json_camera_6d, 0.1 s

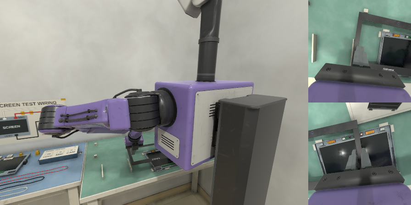R 113 295 943, -15 80 58, 94 -6 33, 15. L -125 289 824, -15 80 58, 94 -6 32, 0. Base. Camera 538, 1 -98 -21
{"right": {"position": [0.113, 0.295, 0.943], "rotation": [-0.295, -0.595, 0.748, 0.944, -0.058, 0.325], "gripper": 0.015}, "left": {"position": [-0.125, 0.289, 0.824], "rotation": [-0.292, -0.598, 0.746, 0.944, -0.058, 0.323], "gripper": 0.000}, "base": [0.000, 0.000, 0.000]}

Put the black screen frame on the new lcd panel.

{"right": {"position": [0.177, 0.294, 0.948], "rotation": [-0.318, -0.601, 0.733, 0.935, -0.070, 0.348], "gripper": 0.009}, "left": {"position": [-0.084, 0.279, 0.862], "rotation": [-0.315, -0.598, 0.737, 0.936, -0.070, 0.344], "gripper": 0.000}, "base": [0.000, 0.000, 0.000]}
